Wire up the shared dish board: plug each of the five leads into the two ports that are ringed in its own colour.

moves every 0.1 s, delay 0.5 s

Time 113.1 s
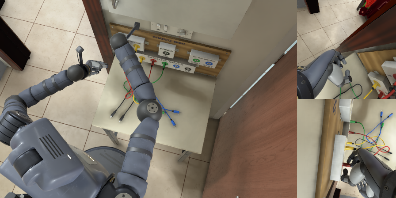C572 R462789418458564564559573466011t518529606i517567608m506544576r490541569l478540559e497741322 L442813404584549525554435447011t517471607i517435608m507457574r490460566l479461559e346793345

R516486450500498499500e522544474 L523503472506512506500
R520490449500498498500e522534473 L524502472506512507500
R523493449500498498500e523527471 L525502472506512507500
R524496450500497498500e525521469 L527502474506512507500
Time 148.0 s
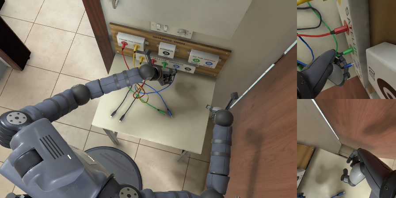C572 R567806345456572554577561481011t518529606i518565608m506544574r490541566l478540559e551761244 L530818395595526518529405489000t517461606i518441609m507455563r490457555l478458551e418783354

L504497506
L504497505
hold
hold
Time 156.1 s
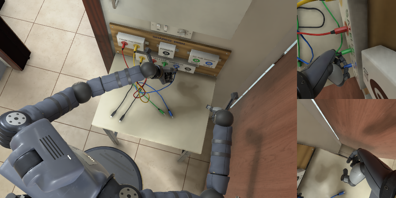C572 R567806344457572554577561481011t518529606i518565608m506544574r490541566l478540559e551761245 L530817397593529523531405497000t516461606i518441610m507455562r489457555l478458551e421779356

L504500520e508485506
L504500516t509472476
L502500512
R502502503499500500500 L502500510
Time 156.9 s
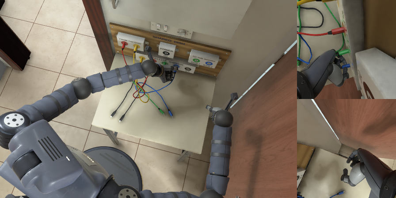C572 R567806344457572554577561481011t518529606i518565608m506544574r490541566l478540559e551761245 L531817399593529523531405498000t514460605i518440609m507455562r489457555l478458551e421775359

R500501502
hold
hold
L500501502t508474479i508531474m500500501r500501501
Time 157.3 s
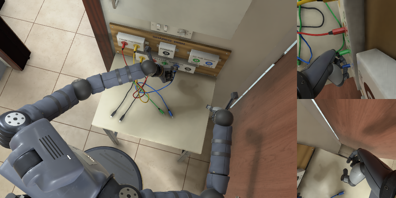C572 R567806345457572554577561481011t518529606i518565608m506544574r490541566l478540559e551761245 L530817399593529524530405499000t514460605i518440609m507455562r489457555l478458551e421777358

L499501499t505486491i504520487m500501505r500502504l501502503e501503496
L499501499t503502499i501504497m500501509r501503508l501501505e502503496
L499501498t502508501i499496499m500499508r500501505l501502505e501502498
L497500494t502508501i499495499m500500506r500500503l500501504e498506496
L494500490501502501500t501507501i499495499r500500502l500501503e495513491
L492501488502501501500t501502500i500497499r500500502l500501504e494516489
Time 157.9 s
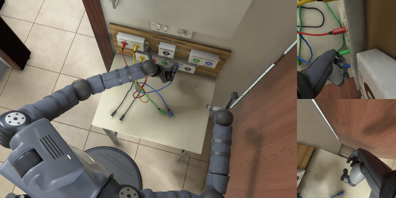C572 R567806345457572554577561481011t518529606i518565608m506544574r490541566l478540559e551761245 L530817399593529524530405499000t515461606i518441609m507456564r490458557l478459551e421778357

L492501488m500500501r500500502l500500504e493514490
L494501492501500501500t500499500i500501501r500500502l501500504e496508494
Ll501500503e499503498
L500500500l501500501
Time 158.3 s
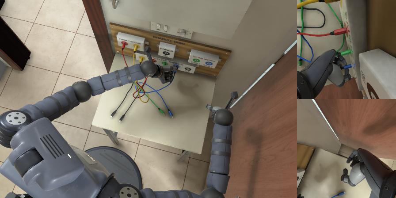C572 R567807345457572554577561481011t518529606i518565608m506544574r490541566l478540559e551761245 L529817397593530523531405499007t517469607i518437608m507456573r490459563l478461557e420781355

Ll500500499
Ll500500498
hold
Lt500495500i501505500
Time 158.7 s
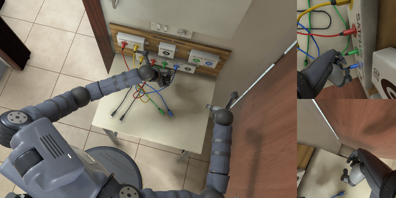C572 R567806345457572554577561481011t518529606i518565608m506544574r490541566l478540559e551761245 L526817393592531523533406496008t518470607i518436608m507456574r490459566l479461562e418785352

Ll500500499
Li501505500
hold
Li500501500
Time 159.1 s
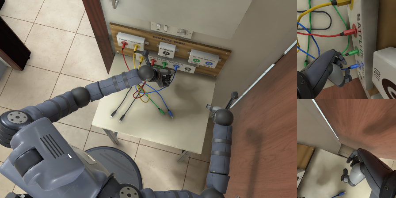C572 R567807345457572554577561481011t518529606i518565608m506544574r490541566l478540559e551761245 L527817393592531523533406496008t518469607i518437608m507456574r490459566l479461560e418785352

Lt500503499i500501499
Lt500498497i500506497m500500499r500500499l500500499
Lt500498500i499500500m500500501r500501500l501500500
L500500501t500496499i500503499m499500500l500500499
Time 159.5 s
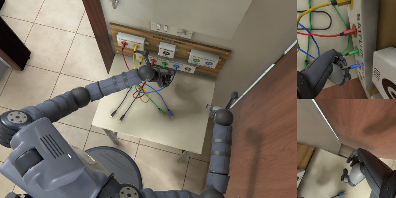C572 R567807345457572554577561481011t518529606i518565608m506544574r490541566l478540559e551761245 L527817393592531523533406496000t518464607i519442608m507456574r490459566l479461560e418785352

Lt500500501i500497501m499500501r500500501l500500501
L502500500i500498501
L504500499499500499500
L505500500499500498500
L505501501
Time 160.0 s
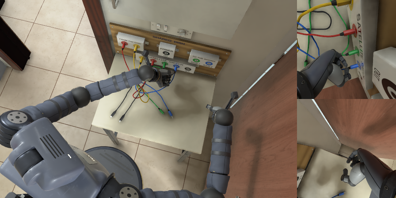C572 R567807345457572554577561481011t518529606i518565608m506544574r490541566l478540559e551761245 L527817393592531523533406496000t518463605i519445607m507456574r490460566l479461559e418785352

L504501501499500500500e503495503
L503500503498499501500l501500499e504493505
L502500505496499501500e505492505
L502500505496499501500e505492504
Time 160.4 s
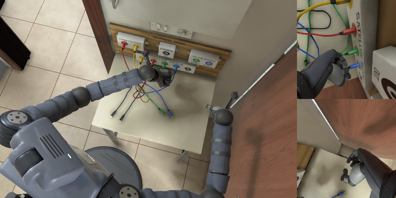C572 R567807345457572554577561481011t518529606i518565608m506544574r490541566l478540559e551761245 L528817393593530523532405497000t518463606i519443608m506456574r490460566l478461560e419785352

L501500506496499501500e505491504
L501500507496498501500e506491505
L502500509496498501500t503500502e505490505
L502501510e505491506
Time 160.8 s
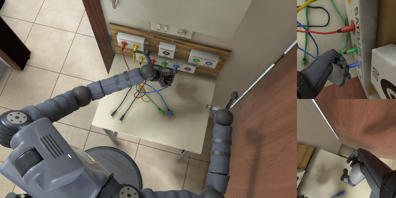C572 R567807345457572554577561481011t518529606i518565608m506544574r490541566l478540559e551761245 L529818394592531523532405499000t517463606i519443608m506456574r490460566l479461560e421782353

L502501511t505501503e503491506
L502501513t506503503e503491506
L502501514t505499501i500504498m500500499r500500499e504490505
L502501516m500500497r500500497l500499498e504490505
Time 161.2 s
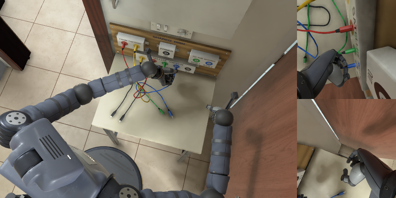C572 R567806345457572554577561481011t518529606i518565608m506544574r490541566l478540559e551761245 L530817395592533522533406506000t514463605i519443608m506456574r490460566l479461559e423779355

L503501517t506499501i501505498l500500498e505489506
L503501516m500500497r500500497l500500498e506489506
L503501517t507498501i501506498m500500497l500500498e506489505
L504501518r500499498e507487505
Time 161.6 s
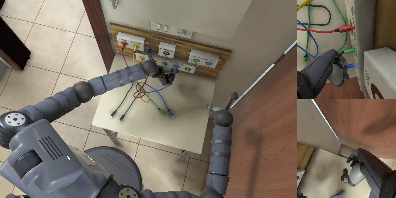C572 R567806344457572554577561481011t518529606i518565608m506544574r490541566l478540559e551761245 L530817396591534522533406507000t512462604i519442608m506456574r490460566l479461559e423777356

Lt509497501i501507497m500500498r500499498l500499498
L503501515m500500498
L502501512t509496501i501508497r500499498
L501501510t509495501l500500499e503501497
